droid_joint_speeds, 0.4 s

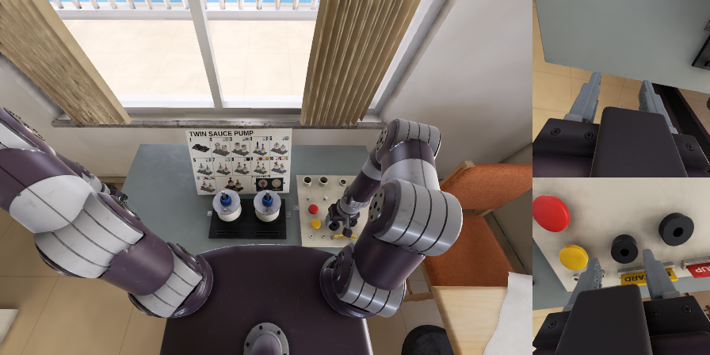R joints 20 27 58 97 -15 -1 -5, 305 -278 55, -1 1 -100, 0 -100 -1, 58. L joints 53 24 19 110 0 28 -51, 274 466 215, -1 -1 -100, 2 -100 1, 54. Torso joints 812. Base. Head 0 58. Camera 10 0 865, 53 0 -85, 0 -100 0

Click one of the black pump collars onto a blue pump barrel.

[0.02, 0.01, 0.00, -0.01, -0.03, 0.00, 0.01, 0.39, 0.00, 0.00, 0.00, 0.00, 0.00, 0.00, 0.00, 0.43, 0.000, 0.000, 0.000, 0.000, 0.00, 0.00]
